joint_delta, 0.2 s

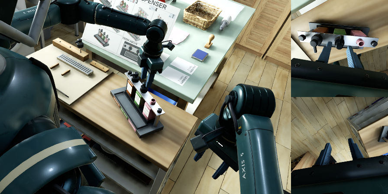R joints 102 76 -80 118 -76 108 -135, 359 -340 1075, 0 0 -100, 1 100 0, 46. L joints 93 15 -93 72 94 -89 -142, 536 47 971, 0 0 -100, -33 -95 0, 40. Torso joints 389. Base. Camera 5 -396 1536, 57 46 -69, 73 -66 16

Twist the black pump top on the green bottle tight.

R501499501499501502500500 L510500484499516510807500 T499 B500500500
